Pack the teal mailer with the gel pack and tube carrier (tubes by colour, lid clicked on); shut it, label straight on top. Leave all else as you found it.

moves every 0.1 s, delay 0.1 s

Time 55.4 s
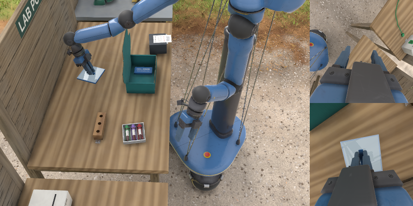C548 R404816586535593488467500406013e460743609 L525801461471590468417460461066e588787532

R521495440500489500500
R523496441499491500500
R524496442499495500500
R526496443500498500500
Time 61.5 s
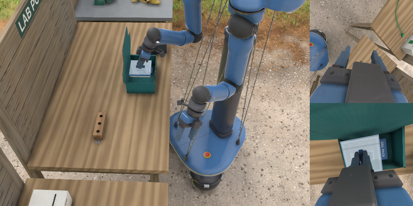C548 R470806591462593502505500600013e550786634 L525801461471590468417460461066e588787532

R501533501
R501537501
R501534500
R501528500
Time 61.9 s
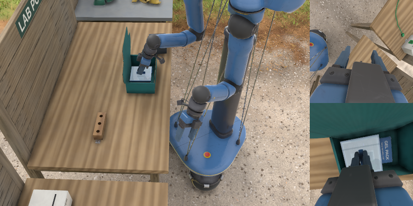C548 R470821591463593501505501600013e554785637 L525801461471590468417460461066e588787532

R500520500
R500513500500500500513
hold
hold
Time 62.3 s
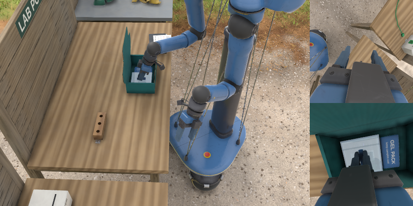C548 R470830591463593501505501600013e556784638 L525801461471590468417460461066e588787532

R500500500
hold
R500500500
hold
hold
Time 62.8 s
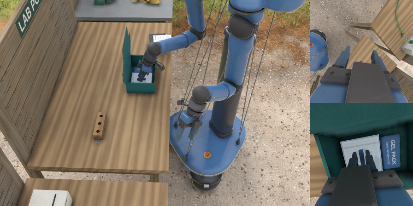C548 R470831591463593501505501600026e556784638 L525801461471590468417460461066e588787532

R504490500
R508479500
R513467499
R517459501501500500500
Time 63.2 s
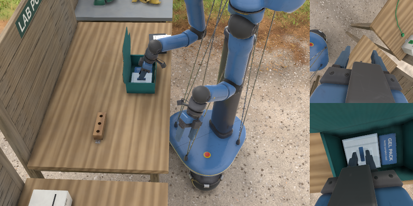C548 R473824591463593501505501600026e556784639 L525801461471590468417460461066e588787532

R514461511506497500500
R507468523512495500500
R499477541517499500500
R494483557521504500500
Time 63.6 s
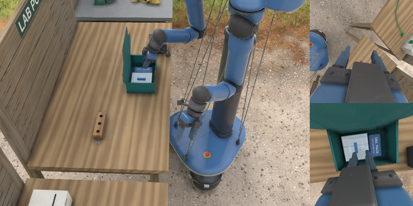C548 R478809598462592511501489599026e556784641 L525801461471590468417460461066e588787532

R492485564521509499500
R493486565519512499500
R494486565516514499500
R494484564513515499500
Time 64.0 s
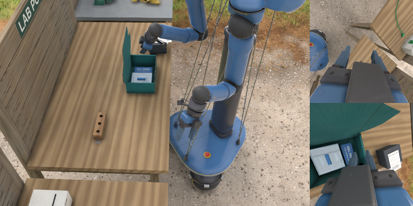C548 R474801629469584544516459590026e559784634 L525801461471590468417460461066e588787532

R494482563509516500500
R493481561505517501500
R487481557500515503500
R478482551495511506500
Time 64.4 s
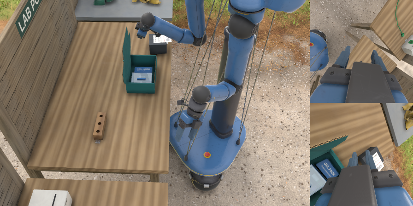C548 R470793655479581555537454581026e551786624 L525801461471590468418460461066e588787532

R464485540490503508500
R451488527486494510500
R443493511485486510500
R443497498486482509500
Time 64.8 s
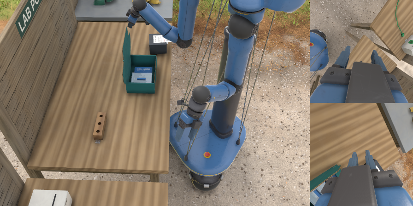C548 R454789667469586540539473588026e535787624 L525801461471590468417460461066e588787532

R454498493489483507500
R468498493493488506500
R483499495496493504500
R495499498
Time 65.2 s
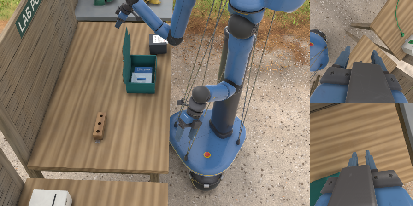C548 R436788664454587519520490597026e522786630 L525801461471590468417460461066e588787532

hold
hold
B500500499
B497500492
B492499479
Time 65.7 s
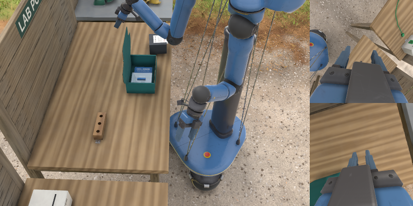C548 R436788664454587518520490597026e522786630 L525801461471590468417460461066e588787532

R501500501 B486498465
B482498452
B478497441
B475497434
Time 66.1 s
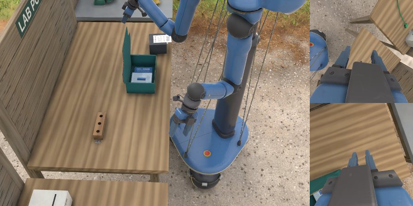C548 R449788680456587523529490595026e531786638 L517801470468590471414460469066e587787534

B473497430
B474498430
B475498432
B477498438
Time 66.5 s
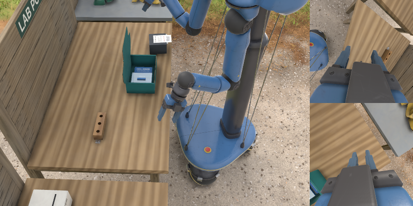C548 R483788712462587532549490587026e554786653 L505801491463590478409460488066e587787539

B480498447
B485498459
B490499472
B495499486
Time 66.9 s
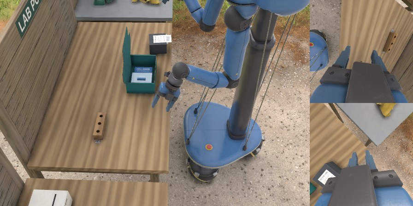C548 R513788730467587537562490578026e573786660 L498800509459590485409459503066e587787543

hold
hold
hold
hold
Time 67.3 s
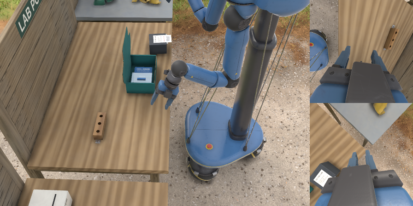C548 R517788733468587538564490576026e576786661 L497801512459590486409460505066e587787543

hold
R492500490499493500518 L494498506499512500478
R481501478497485500500 L486496513498524499500
R470501465496476500500 L480495517497533500500
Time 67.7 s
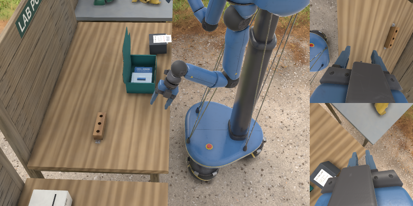C548 R516788731467587536561490579026e576786661 L496800513458590489409460513066e586787543

R462501454495468501500 L476494521497540501500
R459501449495464502500 L476493522496542503500
R459500447496462504500 L478493522496542505500
R460499445496462505500 L479492522496542507500
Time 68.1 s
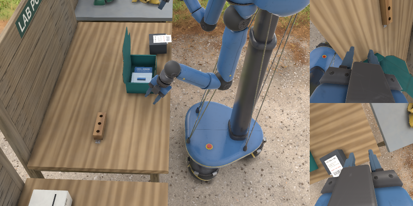C548 R498789709453588509514497599044e572785661 L485797523456589511437461567044e574787539

R462498444495463506500 L479491522496542508500
R463497444494463508500 L479491522496542510500
R464496445494463509500 L479490521497541513500
R465495445493465509500 L480490521498540515500
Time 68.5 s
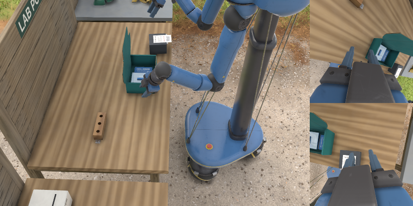C548 R484788688449583479465502594044e567784662 L477794532458585531488461591044e566786536

R467494444492466510500 L480490521498539516500
R469493445491468511500 L480489521498538518500
R471492449490471510500 L481488521499537520500
R477492459491477509500 L481488521501536522500
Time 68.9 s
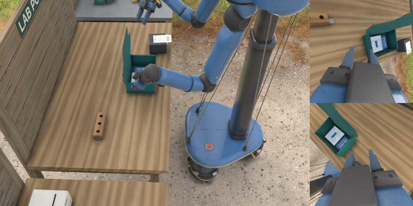C548 R469786663457572445423502563044e557781664 L468790541464577552551469580044e555783532

R485494471492485507500 L481488520502534523500
R493497485495493503500 L484488517502528521500
R498498496 L488490514502522517500
L494494508502512510500
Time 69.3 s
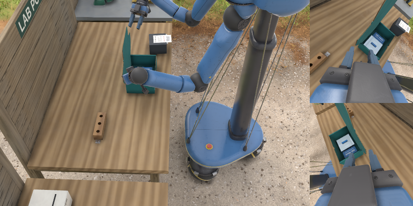C548 R462783650467562428409500542044e550778664 L459784550472564572592495540044e544779530

hold
hold
hold
hold
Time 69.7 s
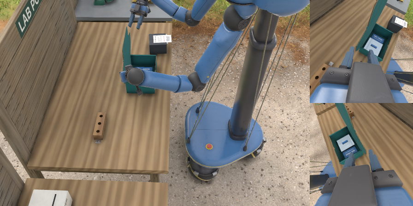C548 R462783650467561428409500542044e550778664 L458783552474561575594500533044e543778529

hold
L499501499
hold
hold
hold
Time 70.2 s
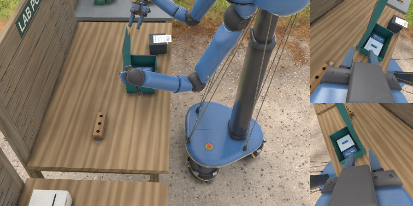C548 R462783650467561428409500542044e550778664 L457784551474561574594500534044e543778529

R496507491500499500500 L497506509499501500500
R492514483 L493512518
R489519478501500501500 L490517524500501500500
R489520476501502501466 L491519525500499500466
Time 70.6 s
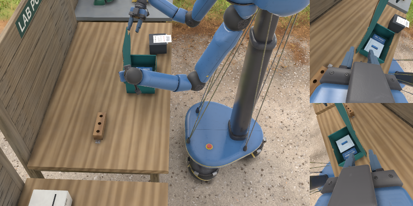C548 R460787645467562428409500542044e549778662 L455787557475562574595500532044e543778531

R498515480500508500500 L498515520500492501500
R507507485500516500500 L506507513500483501500
R512502489500523500500 L513502509500477500500
R514499490500526500500 L517499510500474500500
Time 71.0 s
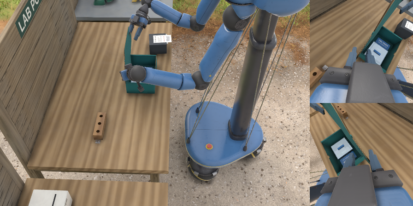C548 R459793638455563437418499558038e557782657 L455793563461562568587501549023e550782536

R510500488499527500500 L514500512501473500500
R505501489499528500500 L508501509501472500500
R503501490500528500500 L504501508500472500500
R503501490500528500500 L504501509500472500500
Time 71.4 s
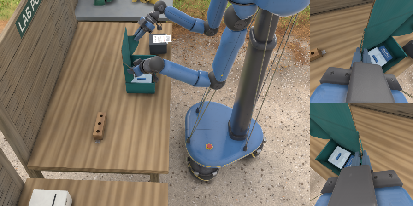C548 R464793634433562460449500586010e575787650 L460793567437562546560500580010e569787541

R503501491500527500500 L503501509500473500500
R502501491500526500500 L502500509500474500500
R500500491500525500500 L501500509501474500500
R499500492500524500500 L500500509501476501500
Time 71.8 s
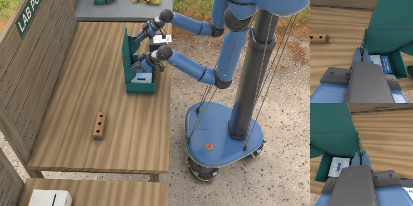C548 R465793629422562494492499600010e583787648 L462793571423562514518500598010e578787542

R499500493500520501500 L500500507500480501500
R499500495500515501490 L500500505500485500500
R499500497 L500499503500492500500
R500500499500502500500
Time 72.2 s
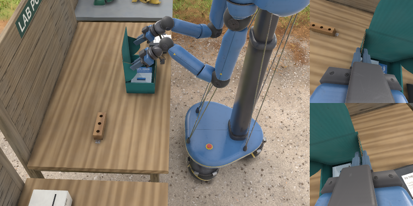C548 R465793627422561512514499599010e580787647 L462793574421561497496500600009e575787544

R500500500
hold
L500500500
R501501499500500501500 L501501500500500501500
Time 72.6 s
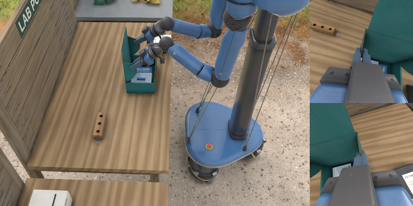C548 R465793627422561512515499599002e580787646 L462792574421561496495500600009e575787544

R506503499500500507500 L506504500500500507500
R512506499501500513500 L512506499501500514500
R517509499501500518500 L517508498501500519500
R518511499502500521500 L519510498501500522500
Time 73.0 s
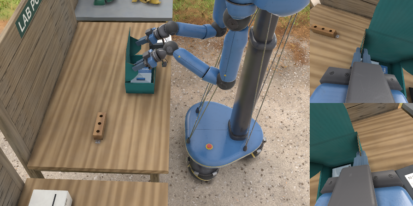C548 R469795627412546513516502599002e592787651 L466795573411546496495499600009e587787538

R517512499502500520500 L517511499501500521500
R514511499502499517500 L513511500501500518500
R510511499501499515500 L510511501501501515500
R509511498501499514500 L509511500501501514500
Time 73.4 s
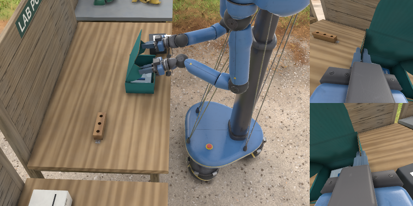C548 R475800627403522514515504599002e601786657 L472799573402522496496496600009e595786532

R508510499501500513500 L508509499501500513500
R508510499501500512500 L507509500501500513500
R507509499501500510500 L506508500501500512500
R505508499500500508500 L505506500501500510500
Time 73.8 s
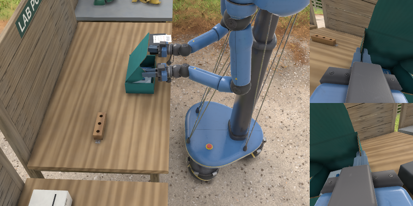C548 R479804627401501513513505599002e603785659 L476804573400502497497495600009e598785529

R502504499500500505500 L503503500
R501501500
hold
hold
L511500500
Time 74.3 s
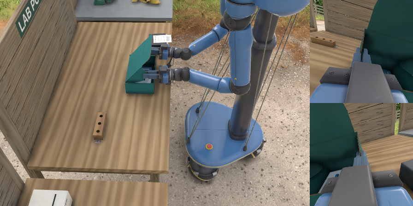C548 R480806626401495513513506599002e603785659 L477805573400496497498494600009e597785529

L524501501
L535500502499501496500
L539496504498503492540
L533485508496506488540
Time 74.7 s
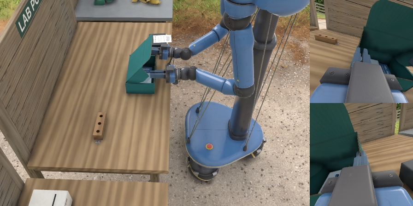C548 R480806626401495513513506599002e603785659 L488805574400500499499495600009e601783522

L523471514494509486540
L513458521492511488540
L505449526491512491500
L498445529490512494500
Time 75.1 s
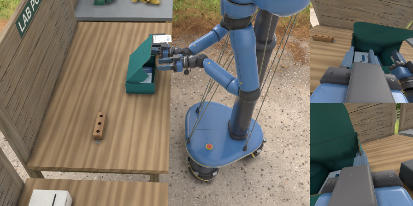C548 R480806626401495513513506599002e603785659 L497791581403519511512504599051e604779512

L490447532489512496500
L480456534488512496500
L471465536485513495500
L465479535479516493500
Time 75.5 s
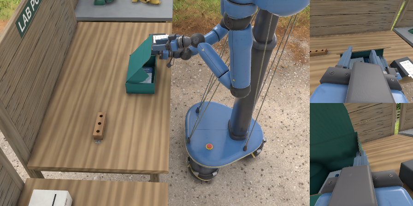C548 R480806626401496513513506599002e603785659 L491770595408530524531519593056e596784523

L464491533474519493500
L469500528471523493500
L476506523469525493500
L485510518470527493500
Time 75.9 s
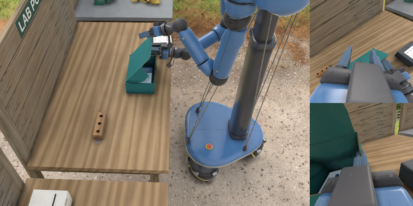C548 R480806626401496513513506599002e603785659 L476766609422552534559546566056e574787547

L493512514472528492500
L501512510475529492500
L509513506478528491500
L517517501485520493500
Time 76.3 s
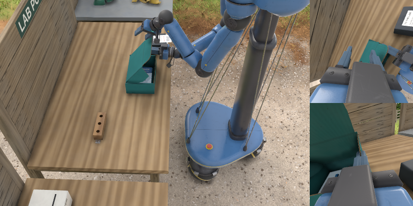C548 R480806626401496513513506599002e603785659 L474772614445575538583554513056e556782558

L522521499493511496500
L519528499
L513533499499501499500
L506531499
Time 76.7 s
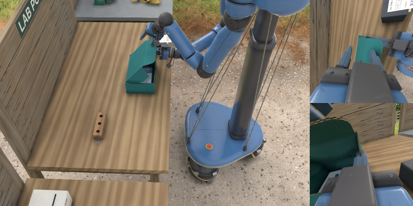C548 R480806626401494513513506599002e603785659 L482782615455581537586551494055e558783557

L502524499
L501515499
hold
hold
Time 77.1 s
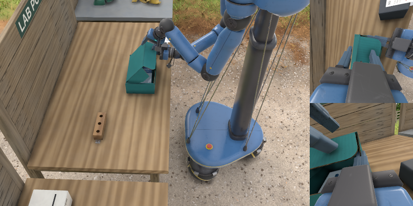C548 R480806626401495513513506599002e603785659 L483789615455581537586550494055e563785554

hold
R498499500500500500514
hold
hold
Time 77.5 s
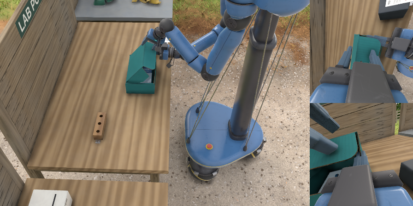C548 R480806626401495513512506599003e603785659 L483789615456582537586550494055e563785554

hold
R502499500
R511500498
R522501497501500499500
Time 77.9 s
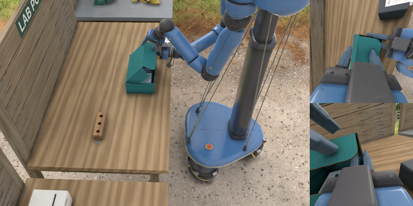C548 R481805626401495513513506599016e603785659 L483789615456582537587550494056e564785554

R531503496506499496500
R535504497512499493491
R526505503520499488500
R512506509527499484500
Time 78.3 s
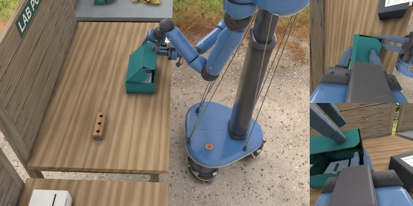C548 R494807625401501512512492599016e608782668 L483789615456582537587550494056e564785554

R502505514529499483500
R496505519528499483500
R491505521526499484500
R487505522525499485500
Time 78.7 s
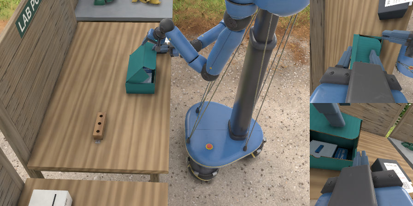C548 R494809632403521515502450586005e614780670 L483789615456582537587549494056e564785554

R483505523522499485500
R479506523519498484500
R476508522517496484500
R473508521514495485500
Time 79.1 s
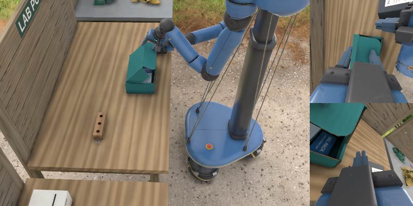C548 R486812642410537521485426566005e614782661 L483789615456582537587549494056e564785554

R470508519510493486500
R466509515505492486500
R462509508498491487500
R459508500491489488500
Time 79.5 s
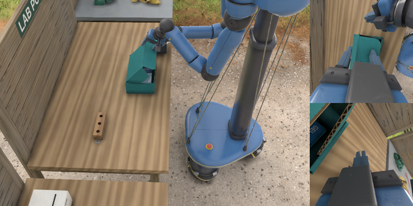C548 R472816650417553517463425555005e602786651 L483789615456582537587549494056e564785554

R458508492486486487500
R458507485484484487500
R463506480483481487500
R470506478483479486500
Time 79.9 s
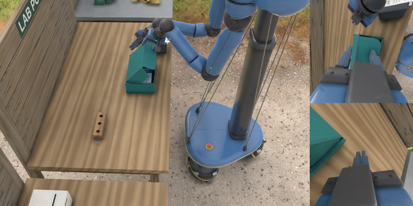C548 R453819646428568487438446557005e578787649 L483789615456582537587549494056e564785554

R478506476483478486500
R486506475484478487500
R494506475485478486500
R500506476485479486500
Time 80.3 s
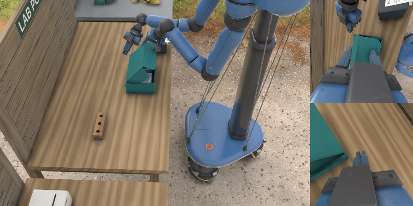C548 R445822635454573449413475542005e554781653 L483789615456582537587549494056e564785554

R505508477487482486500
R508511479489485487500
R507511482494491492500
R504511486
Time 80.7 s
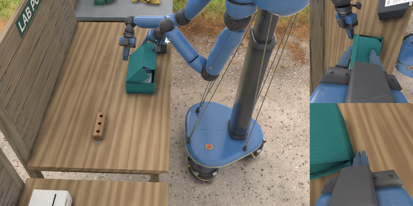C548 R447826626484567428402499521005e535771656 L483789615456582537587549494056e564785554

R502507492
R501502498500501500500
hold
hold
